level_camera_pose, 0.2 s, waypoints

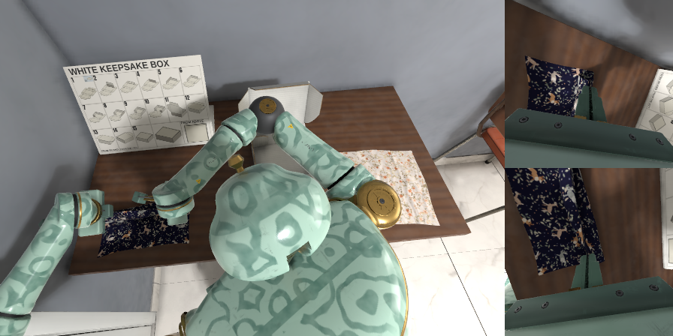R -237 696 276, -26 92 29, -13 -33 93, 2. L -450 695 249, -26 92 29, -12 -33 94, 2. Base. Camera 764, -2 87 50, 100 2 0
R441674319474592529487467593002 L388674312474592529488467594002 B500500500

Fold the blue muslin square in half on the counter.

R440674318474592529487467593002 L388674312474592529487467594002 B500500501
